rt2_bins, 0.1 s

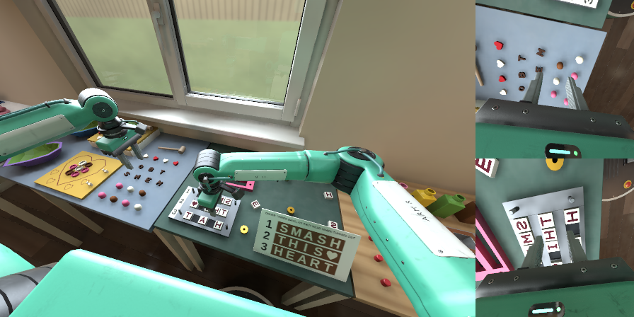R 401 161 72, 0 -1 -100, -100 8 0, 40. L 446 469 191, 1 0 -100, -100 8 -1, 40. Base. Camera 135 22 585, 71 16 -69, 22 -97 0

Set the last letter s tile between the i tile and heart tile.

0 138 109 132 128 128 128 163 128 128 128 128 128 128 163 128 128 128
